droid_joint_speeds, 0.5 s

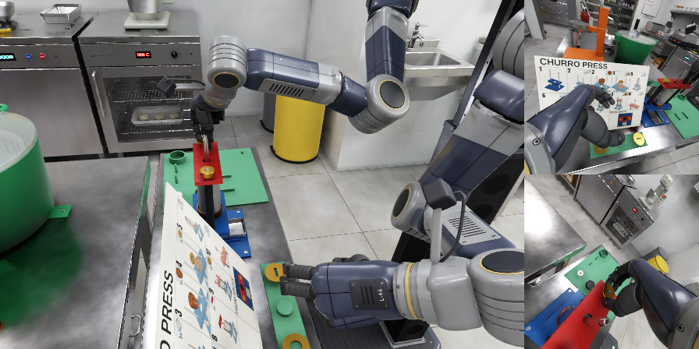R joints -60 60 61 72 -87 -93 70, 525 -96 253, 0 0 -100, 26 -96 0, 19, tips 15 28 124, 24 64 125, 5 61 125, -10 43 56, -22 42 50. L joints -1 15 61 106 49 -114 -15, 386 287 251, 7 -74 -67, -100 -9 0, 59, tips 15 -9 124, 23 -84 125, 6 -84 125, -10 -41 66, -21 -39 60. Torso joints 676. Base. Camera 532 580 643, -17 -79 -59, -98 18 4

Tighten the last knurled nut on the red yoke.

[0.16, 0.15, 0.04, -0.32, -0.15, -0.24, 0.56, 0.96, 0.000, 0.000, 0.000, 0.000, 0.000, 0.000, 0.000, 0.000, 0.000, 0.000, 0.000, 0.000, 0.000, 0.000, 0.000, -0.01, -0.01, 0.00, 0.00, 0.00, 0.01, 0.00, 0.38, 0.000, 0.000, 0.000, 0.000, 0.000, 0.000, 0.000, 0.000, 0.000, 0.000, 0.000, 0.000, 0.000, 0.000, 0.000, 0.002, 0.000, 0.000, 0.000]
